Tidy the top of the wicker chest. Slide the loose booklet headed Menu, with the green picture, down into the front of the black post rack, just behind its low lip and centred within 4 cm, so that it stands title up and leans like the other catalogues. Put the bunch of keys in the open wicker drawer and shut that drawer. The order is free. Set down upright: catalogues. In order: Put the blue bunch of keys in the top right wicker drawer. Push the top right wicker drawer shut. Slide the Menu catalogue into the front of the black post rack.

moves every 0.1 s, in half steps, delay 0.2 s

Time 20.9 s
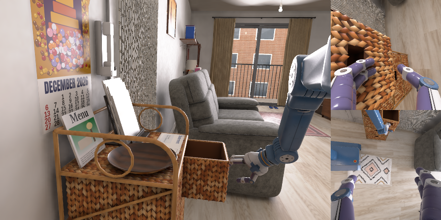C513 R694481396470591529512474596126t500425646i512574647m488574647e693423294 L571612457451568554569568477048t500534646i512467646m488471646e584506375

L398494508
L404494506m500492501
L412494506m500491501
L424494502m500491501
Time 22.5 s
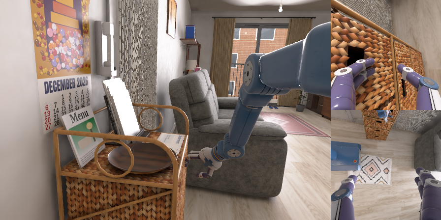C513 R694481395471591529512474596126t500425646i512574647m488574647e693423294 L535612464451568554569568477049t500534646i512467646m488469646e561506379

L498496486m500489502
L514492484
L530486478m500490501
L544478470m500498500
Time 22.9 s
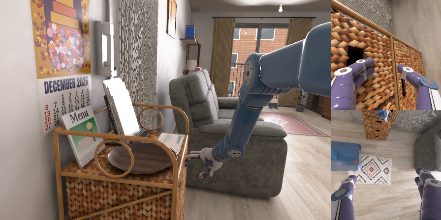C513 R693481396471591529512474596126t500425646i512574647m488574647e693423294 L536612464451568554569568477052t500534646i512467646m488463648e562506379

L542472470m500505499
L530476472m500507499
L514484476m500506499
hold
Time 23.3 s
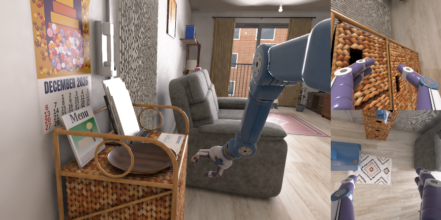C513 R694481395471591529512474596126t500425646i512574647m488574647e693423294 L545608460451568554569568477052t500534646i512467646m488463647e568499379

hold
hold
hold
R500496494 L496492492
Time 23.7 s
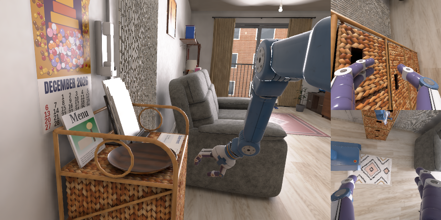C513 R693481396471591529512474596126t500425646i512574647m488574647e693423294 L546607459451568554570568477050t500534646i512467646m488466647e568498379

R500486496e500500552 L496482492e502524500
R500472496e500484552 L496470490e502510500
R500460494e500472552 L498456490e502498500
R500448494e498468552 L498446490e502488500
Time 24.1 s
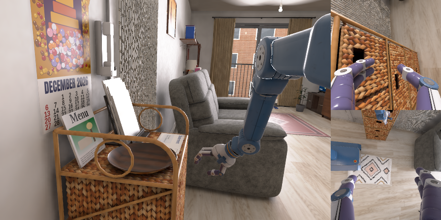C513 R693478396471591529512474596126t500425646i512574647m488574647e693421294 L545604459451568554570568477050t500534646i512467646m488466647e568495379

R500442494e496468554 L496440490e502482500
R500448496e498470554 L496446490e502488500
R500454496e498470554 L496454490e502496500
R500458496e500470554 L496458492e502500500
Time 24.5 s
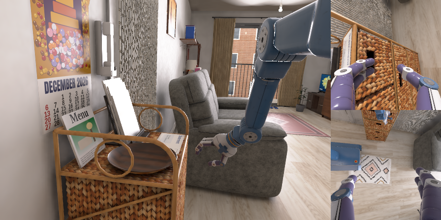C513 R693467396471591529512474596126t500425646i512574647m488574647e693411294 L546593459451568554570568477050t500534646i512467646m488466647e568484379

R500456494e500470554 L496456492e502498500
R500458494e500472554 L496456490e502498500
R500454494e498472554 L496454488e502496500
R500456494e500472554 L496458490e502500500
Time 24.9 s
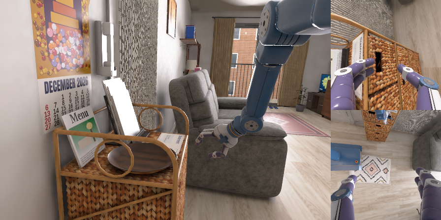C513 R693458396471591528512474596126t500425646i512574647m488574647e693402294 L546584459451568554570568477050t500534646i512467646m488466647e568475379

R500456494e500470554 L496456490e502500500
R500454494e498470554 L496454490e502498500
R500456494e498472554 L496458490e502500500
R500466494e500474554 L496468490e504514500
